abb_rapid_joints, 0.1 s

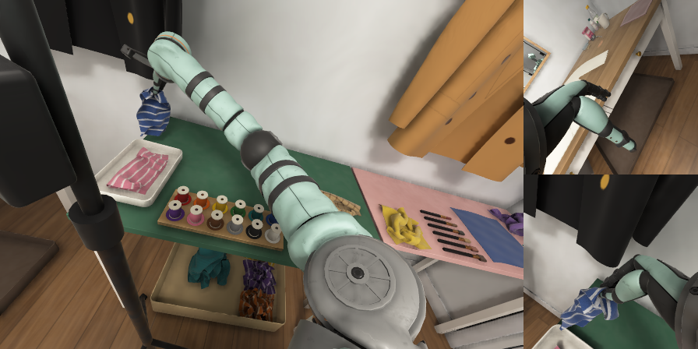R joints 81 55 -25 59 53 -84 94, 788 -435 213, 42 11 -90, 58 -80 18, 0, tips 12 30 105, 18 40 105, 5 40 105. L joints 90 63 -55 95 88 -98 90, 666 220 168, 0 0 -100, -99 -16 0, 81, tips 13 10 103, 18 -89 104, 3 -89 105. Torso joints 110. Base. Head -55 30. Camera 214 -75 497, 31 -71 -63, -78 -57 26
T_ROB_R: MoveAbsJ [81.5,55.4,-25.2,58.8,53.2,-84.1,93.9], vmax, fine, tool0;
T_ROB_R: g_MoveTo 0.0;
T_ROB_R: Set_thumb [11.7,30.1,105.1];
T_ROB_R: Set_index [18.2,39.8,104.7];
T_ROB_R: Set_middle [4.8,40.2,104.8];
T_ROB_L: MoveAbsJ [90.4,63.4,-55.3,95.2,87.8,-97.6,90.4], vmax, fine, tool0;
T_ROB_L: g_MoveTo 80.6;
T_ROB_L: Set_thumb [12.7,10.3,103.3];
T_ROB_L: Set_index [17.8,-89.0,104.3];
T_ROB_L: Set_middle [3.4,-89.5,105.3];
Set_torso [110.2];
Set_base [0.0,0.0,0.0];
Set_head [-55.1,29.9];

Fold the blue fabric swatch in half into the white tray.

T_ROB_R: MoveAbsJ [81.3,55.1,-25.3,58.5,53.4,-84.4,93.8], vmax, fine, tool0;
T_ROB_R: Set_thumb [16.1,60.4,90.5];
T_ROB_R: Set_index [15.5,23.1,95.4];
T_ROB_R: Set_middle [4.1,32.3,99.6];
